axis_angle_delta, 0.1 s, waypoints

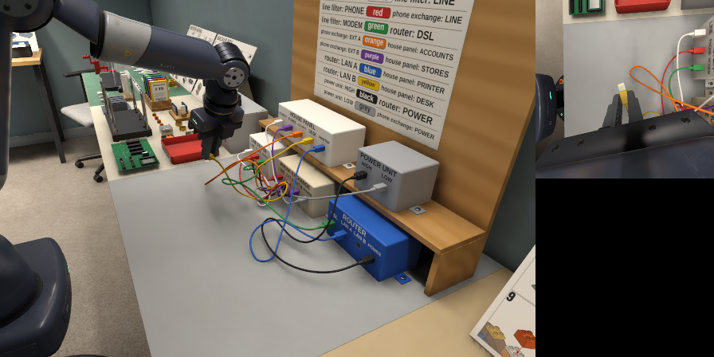R 518 113 134, -11 36 -93, 96 29 0, 13. Base. Camera 299 -643 486, 39 79 -48, 90 -44 1

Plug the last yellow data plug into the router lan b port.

position: 1.2 -1.4 1.2; rotation: -0.01 -0.02 -1.00 11.5; gripper: 0.0
base: 0.0 0.0 0.0
